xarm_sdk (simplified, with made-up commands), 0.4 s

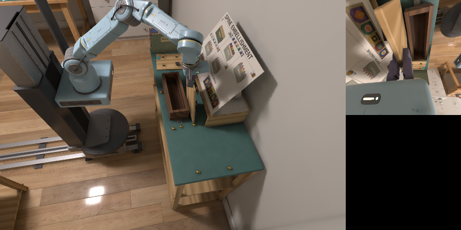R 612 -253 1054, 11 1 -99, -99 -9 -11, 7. Base. Camera 459 -832 1670, 8 55 -83, 99 -9 4
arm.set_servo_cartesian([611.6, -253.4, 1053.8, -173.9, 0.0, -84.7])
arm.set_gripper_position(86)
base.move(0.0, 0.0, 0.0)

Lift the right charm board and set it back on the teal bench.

arm.set_servo_cartesian([605.1, -260.7, 1067.2, -171.9, -0.1, -84.7])
arm.set_gripper_position(3)
base.move(0.1, 0.0, 0.0)
